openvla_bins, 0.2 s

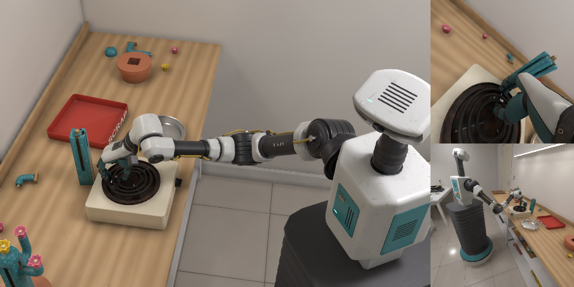R -296 98 1595, -3 72 70, -99 -12 8, 36, tips 15 24 124, 24 75 125, 6 75 125, -10 40 59, -21 40 54. Base. Camera 1282, 3 -72 -70

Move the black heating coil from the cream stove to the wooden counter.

128 128 128 128 128 128 57 128 128 128 128 128 128 128 128 128 128 129 126 128 129 127 128 128 128
